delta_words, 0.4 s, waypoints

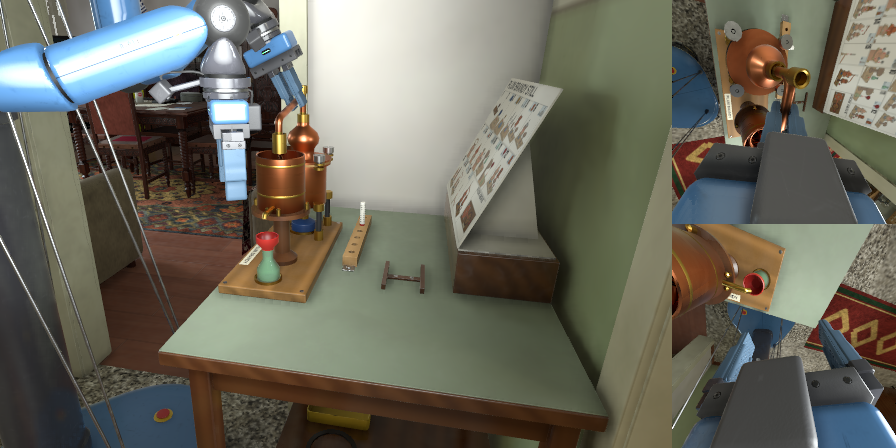R -154 181 650, 0 100 0, 32 0 -95, 94. L -77 85 907, 44 89 8, 88 -41 -25, 12. Base. Camera 1176, 1 35 94, 100 -2 0

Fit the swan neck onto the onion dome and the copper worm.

R right 0 L down 1 open 14 B500500500
